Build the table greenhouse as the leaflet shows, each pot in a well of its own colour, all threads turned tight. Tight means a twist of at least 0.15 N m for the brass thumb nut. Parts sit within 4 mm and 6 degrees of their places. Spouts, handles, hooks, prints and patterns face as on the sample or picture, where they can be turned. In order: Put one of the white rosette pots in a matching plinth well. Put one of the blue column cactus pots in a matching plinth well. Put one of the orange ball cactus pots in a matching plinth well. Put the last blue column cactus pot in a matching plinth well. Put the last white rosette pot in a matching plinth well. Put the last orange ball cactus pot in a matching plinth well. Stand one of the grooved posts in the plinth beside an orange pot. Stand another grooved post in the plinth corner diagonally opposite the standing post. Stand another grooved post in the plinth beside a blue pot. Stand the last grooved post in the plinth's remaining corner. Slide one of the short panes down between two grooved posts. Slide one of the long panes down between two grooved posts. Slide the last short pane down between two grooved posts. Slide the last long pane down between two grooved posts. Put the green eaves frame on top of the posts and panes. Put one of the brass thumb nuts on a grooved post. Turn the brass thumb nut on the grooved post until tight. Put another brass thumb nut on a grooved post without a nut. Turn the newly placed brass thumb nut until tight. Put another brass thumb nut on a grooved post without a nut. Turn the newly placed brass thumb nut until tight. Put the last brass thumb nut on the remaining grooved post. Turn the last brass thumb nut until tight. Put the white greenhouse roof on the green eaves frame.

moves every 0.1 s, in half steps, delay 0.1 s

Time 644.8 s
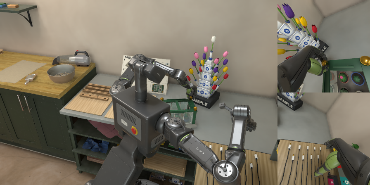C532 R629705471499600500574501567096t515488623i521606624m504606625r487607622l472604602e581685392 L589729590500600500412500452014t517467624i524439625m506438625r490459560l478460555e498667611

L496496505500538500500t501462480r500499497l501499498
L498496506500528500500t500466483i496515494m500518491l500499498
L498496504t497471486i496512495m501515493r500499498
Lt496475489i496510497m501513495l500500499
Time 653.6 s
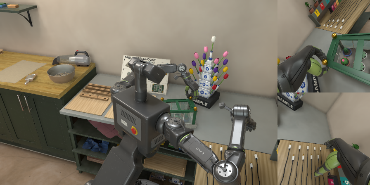C532 R628705472499600500574501567096t515488623i521606624m504606625r487607622l472604602e581685392 L589729591499600501414499552026t516473624i524432625m506433626r490459561l478460555e495685615

L499498497499418497500r500500502
L496500498498418499500t500501500l500500502
L496498500498414499500i500499500r500501503e511480494
L498496499500410500500m500500499r500501503l500500502
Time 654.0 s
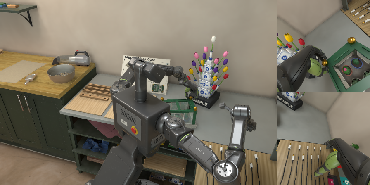C532 R629705471499600500574501567096t515488623i521606624m504606625r487607622l472604602e581685392 L589729591499600500400499493027t516474624i524433625m506431626r490459562l478460556e493678615

L498496499500404500500r500500502
L500498500501400498500r500500502
L500498500501400498500l501500501e572480459
L497498501498400499500l501501502
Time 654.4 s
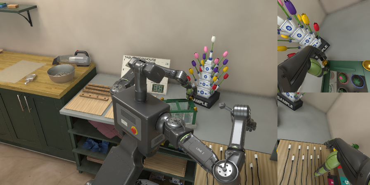C532 R629705472499600500574501567096t515488623i521606624m504606625r487607622l472604602e581685392 L589729590500600500422500437028t516474624i524432625m506431625r490460565l478460558e502676611

L497498501498400499500l500501501
L498498499499400502500l500501501e577500442
L496498498499410502500e566488441
L496498498499446502500
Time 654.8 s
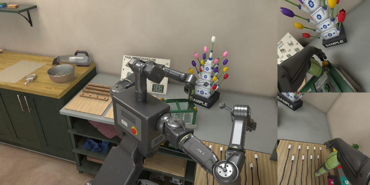C532 R629705472499600500574501567096t515488623i521606624m504606625r487607622l472604602e582685392 L589729591500600500493500400028t516474624i524432625m506431625r490460566l478461559e520674598

Le513490484
L496498500500498500500
hold
hold
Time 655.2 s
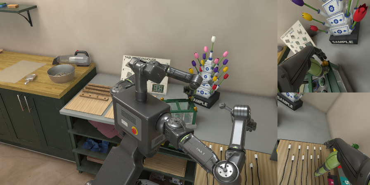C532 R629705472499600500574501567096t515488623i521606624m504606625r487607622l472604602e582685392 L589729591500600501509501400028t516474624i524432625m506431625r490460566l478461560e522672596

L499498497500506500500t499496500i500504500m500504500
L500498496500516500500
L499498497500540500500i500504500m500504500
L496496498500556500500t501500500i500500501m499500500
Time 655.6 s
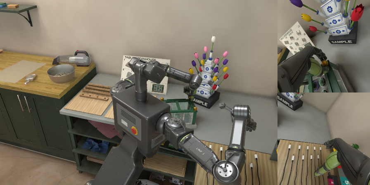C532 R629705472499600500574501567096t515488623i521606624m504606625r487607622l472604602e582685392 L590729590500600501504501400023t515472624i524435625m506434625r490460566l478461560e521672597

L496496500500540500500t501496499i500502499m500502499r500499498l500500499
L496498498500516500500t500497499i500501499m500501499r500500497l501500497
L498498499i500502500m500502500r500500497
L498498499t500498500i500502500r500500497
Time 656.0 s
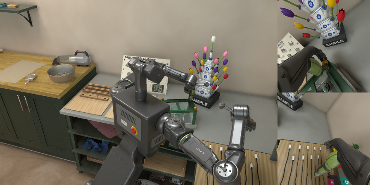C532 R628705472499600500574501567096t515488623i521606624m504606625r487607622l472604602e582685392 L589729590499600501476500403019t515470624i524436625m506435624r490460564l479461558e516672601

Lt500497500m500502500l500499498
Lt501490497i499505498m500505498r500499498
L496498500498502499500t502481494i498509497m500509496r500499498l500499498
Lt503472489i498514495m500514494r500499497l500499498
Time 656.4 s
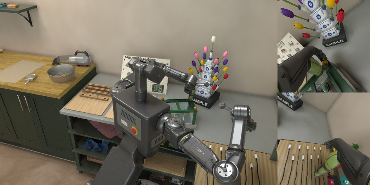C532 R629705472499600500574501567096t515488623i521606624m504606625r487607622l472604602e582685392 L589729590499600501476500403017t515468624i524437625m506436625r490459561l479460555e516672601

L497498501501506498500t503473489i498514495l500499498
L497498501501522498500t503472488i498516495m499515494r499499497l500499498
L497498501500538500500t503471487l500499498e475494518
L497498501500528500500t503467484i497517493m499517492r500499498
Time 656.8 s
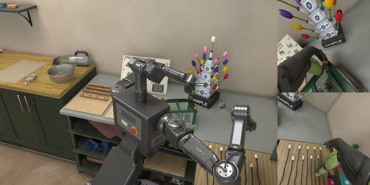C532 R628705471499600500574501567096t515488623i521606624m504606625r487607622l472604602e582685392 L589729590500600500465500406014t517467624i525438625m506438624r490458558l478459553e512671604

L498498499500512500500t502465482i496518492l500500499
Lr500499499l500500499
Lt500467484i496517493m501515493
L498498499500502500500t500470486i497517494m501514494
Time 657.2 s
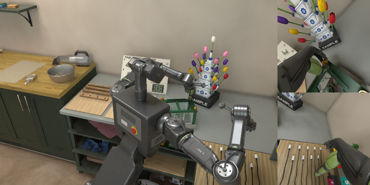C532 R629705472499600500574501567096t515488623i521606624m504606625r487607622l472604602e581685392 L589729590499600500456500410013t518466623i524438625m505439624r490457556l478458551e511671605

L499498502500516500500t499471487i497516494m501513494
L500498500500528500500t498473488i498515494m500512494
L500498500501520498500t497475489i498514495m500511495
Lt495476490i498513495m500511495
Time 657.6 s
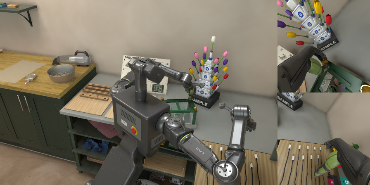C532 R628705472499600500574501567096t515488623i521606624m504606625r487607622l472604602e581685392 L589729590499600501445500416014t520467624i524438625m506439624r490457556l478458551e508671606

Li498512496
Li498513496
Lt496481493i498510497m500508496
Lt498493498i499503499m500503499
Lt500501500i500499500m500499500
Lt500503500i500497500m500497500
Lt500504500i500495500m500495500
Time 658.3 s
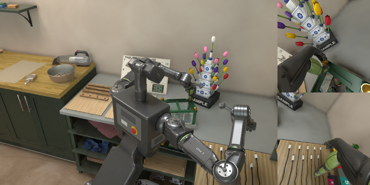C532 R628705472499600500574501567096t515488623i521606624m504606625r487607622l472604602e581685392 L589729590500600501445501417017t520468624i523437625m506437625r490457556l478458551e508671607

Lt497507500i500494500m500494500r500502503l501502502
Lt496505500i500497500r500503504l501503503
Lm500498500r500502506l501502506
hold
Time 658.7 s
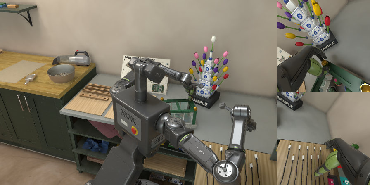C532 R629705471499600500574501567096t515488623i521606624m504606625r487607622l472604602e581685392 L589729590500600501444501417029t517475624i524431625m506431625r490459559l479460553e508671607

Ll500500503
Lr500500502l500500502
Lt499500500r500500502l500500502
Lr500500502
Lt499501500m501499500r500500502
L496498500500496500500t500494499i500503499m500502499r500500501
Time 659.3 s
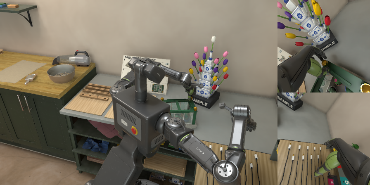C532 R629705472499600500574501567096t515488623i521606624m504606625r487607622l472604602e581685392 L589729590500600501445501417030t515475624i524431625m506431625r490460565l478461559e508671607

L496498500500484500500t500501500i500499500m500499500r500500501
L496498500498454499500t501491498i500504499m500504499r500500499l501500499
L498498499498426499500t501484496i499508498m500508498r500500497l501500497e557498457
L500498500500412500500t502477493i499512497m500511497
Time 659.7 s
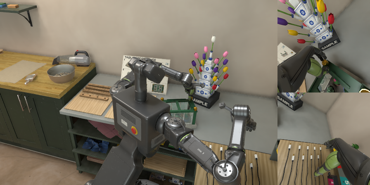C532 R628705472499600500574501567096t515488623i521606624m504606625r487607622l472604602e582685392 L589729590500600500466500406022t516470623i523434624m506433624r490460565l479461559e515671602

L500496500500410500500t500507502i500496501m500497502r500500502l500500502e564494440
L497498501500410500500t502509503m500494503r500500502l500500502e559478434
L497496501500416500500t504511502i500494501m500494502r500500502
L497496501500448500500t501505501i500498501m500498501r500500501l500500501e532500461
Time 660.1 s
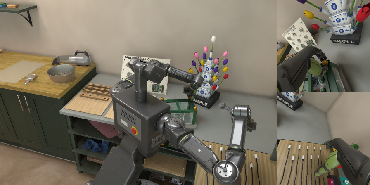C532 R629705472499600500574501567096t515488623i521606624m504606625r487607622l472604602e582685392 L589729590500600500531500405027t515474625i523432625m506432626r490460565l479461559e527670589

L497498501500482500500t500500499m500500499
Lt500498500i500501500
L496498500
Lt500495500i500506499m500504500
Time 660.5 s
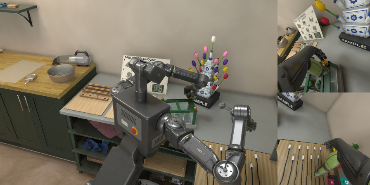C532 R629705472499600500574501567096t515488623i521606624m504606625r487607622l472604602e582685392 L589729590500600500546501411030t515476624i524431626m506431625r490460566l479461560e528670588

L497498501500506500500t500495500i500506500
L496498500500518500500t500495500m500504501
L496496500500546500500t500498500i500501500m500501500
L496496500500576500500t500496499i500501499m500501499r500500498l500500498
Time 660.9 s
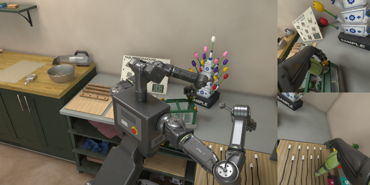C532 R629705472499600500574501567096t515488623i521606624m504606625r487607622l472604602e582685392 L589729590499600501536501407020t516471625i524436626m506435625r490460566l479461560e525668591

L496498500500590500500t499497499m500500499r500500497e444478550
L496498500500594500500t499495499i500503500m500502500r500500497l501500497
L496498500500594500500r500500497l501499498
L498498499501586498500i499504499r500499498e437498545
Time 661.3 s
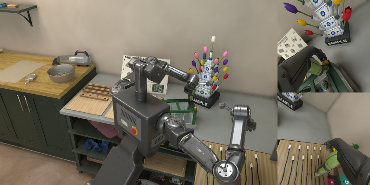C532 R628705472499600500574501567096t515488623i521606624m504606625r487607622l472604602e582685392 L589729590499600500470500405019t516469624i524435626m506437625r490460563l479461557e512665602

L498498499501552498500r500499498l500499499
L497498501500520500500l500500499
Lt498497499m500502499l500500499
Lt498496499
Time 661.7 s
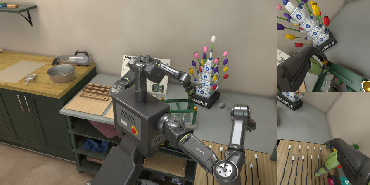C532 R629705472499600500574501567096t515488623i521606624m504606625r487607622l472604602e582685392 L589729590499600501441500419018t517469624i523436625m506437625r490459561l479460555e507665605

L496498500r500499499
Ll500500499
Lr499499498
L494498499t497495499l500499499
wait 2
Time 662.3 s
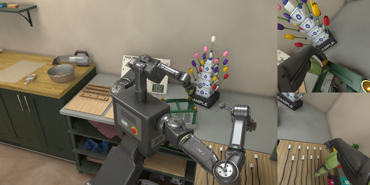C532 R629705472499600500574501567096t515488623i521606624m504606625r487607622l472604602e582685392 L589729590500600501441500419018t517468624i523436625m506436625r490458559l478459554e507665606

L497496501500494500500t498497499
L499496502500484500500t499499500i500501500m500501500
L499498502498456499500t500501500i500499500m500499500
L497498501498426499500t500503500i500496500m500497500e555496458
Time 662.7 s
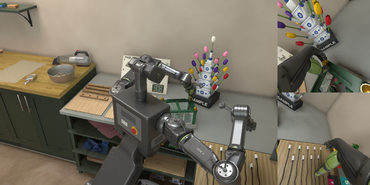C532 R628705472499600500574501567096t515488623i521606624m504606625r487607622l472604602e582685392 L589729590500600500455500411020t517470625i524436625m506436625r490458559l478459554e510665603

L498498499500412500500t500503500i500495500m500495500
L500496500502418501500m500497500
L498498499500448500500t500503500i500499500r500500502l500501501
Lt499502500r500502503l500500502
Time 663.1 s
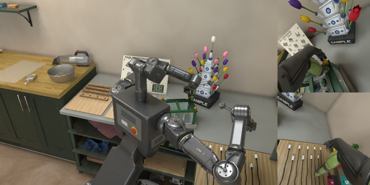C532 R629705471499600500574501567096t515488623i521606624m504606625r487607622l472604602e582685392 L589729590500600500508500400027t517473625i524431625m506432625r490458559l478459554e521667594

Lr500502504l500500502
Lr500501504l500500502
Lr500501503
Lr500500502l500500502
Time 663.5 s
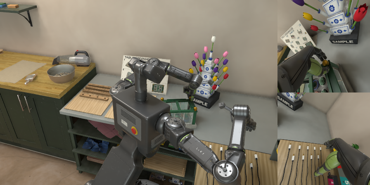C532 R628705472499600500574501567096t515488623i521606624m504606625r487607622l472604602e582685392 L589729590500600500509500400028t516474625i524431625m506432625r490460564l478460556e521667594

L500498500r500500502
L500498500l501500501
hold
Ll501501501
hold
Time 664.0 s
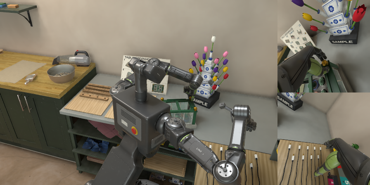C532 R629705472499600500574501567096t515488623i521606624m504606625r487607622l472604602e582685392 L589729590500600500509500400028t516474625i524431625m506432625r490460566l479460559e522667594

hold
L498498499500506500500t499494500i500505500m500505500l500501501
L498498499500516500500
L496498498500538500500i500505500m500505500
L496498500501556498500t500496499i500501500m500501500e463488530
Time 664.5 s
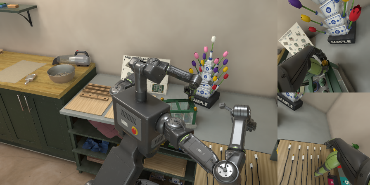C532 R629705472499600500574501567096t515488623i521606624m504606625r487607622l472604602e582685392 L590729590499600500500500400020t515470625i524435625m506435626r490460566l478461560e521667595

L496498500501542498500t500495498i500501499m500502499r500500497l501499498
L498498499500516500500t500493498i500504499m500503499
Lt500494499r500500497l501500497
Lr500500497l500500498
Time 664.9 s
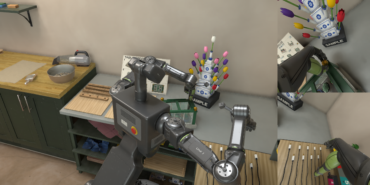C532 R628705472499600500574501567096t515488623i521606624m504606625r487607622l472604602e582685392 L589729590499600500476500403017t515469624i524437625m506437625r490460564l479460557e516665599

Lt500491497i499504499m500505498l500500498
Lt501479493i498510497m500510496r500499498l500499498
L497498501t503469487i497515495m500515493r500499498l500499498
L497498501500502500500t503468485i497516494m500516492r500499497l501499498
L497498501500506500500t503472488i498514495m500514494l500499498
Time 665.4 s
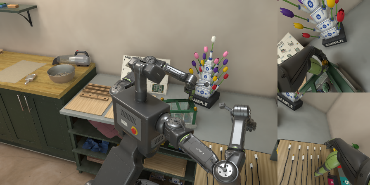C532 R629705472499600500574501567096t515488623i521606624m504606625r487607622l472604602e582685392 L589729590499600500475500403015t515467624i524438625m506437625r490459560l478459554e515665599

L497498501501524498500t502476491i498511496m499512495r500499497l500499498
L497496501501538498500t502475490i498512496m499513495l500499498
L497496501500528500500t501474489i497513495m499513494r500499498
L500498500500512500500t499476490i498512496m500511495r500499499l500500499
